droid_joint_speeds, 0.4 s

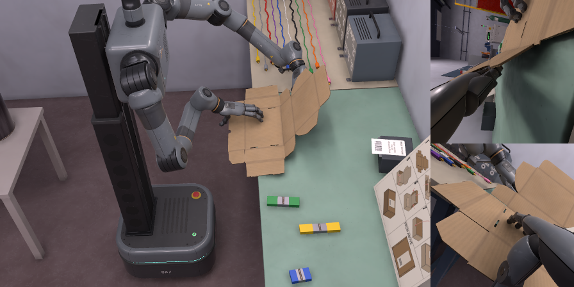R joints 14 23 -80 104 -34 -76 92, 390 60 781, 24 8 -97, 97 2 25, 96, tips 17 -37 106, 32 130 106, 6 135 105, -21 131 103. L joints 57 43 -93 51 5 48 12, 674 119 832, 58 -41 -70, 35 91 -24, 28, tips 59 -103 74, 33 -143 96, 6 -153 101, -22 -144 97. Torso joints 682. Base. Camera 404 -1509 2181, -6 72 -69, 100 1 -7

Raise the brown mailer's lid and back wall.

[0.00, 0.00, 0.00, 0.00, 0.00, 0.00, 0.00, 0.00, 0.000, 0.000, 0.000, 0.000, 0.000, 0.000, 0.000, -0.008, 0.002, 0.000, -0.001, 0.004, -0.10, 0.20, 0.23, 0.35, -0.15, -0.10, -0.51, 0.70, 0.000, 0.000, 0.000, 0.000, 0.000, 0.000, 0.000, 0.001, 0.001, 0.000, 0.000, 0.000, 0.000, 0.000, 0.000, 0.000]
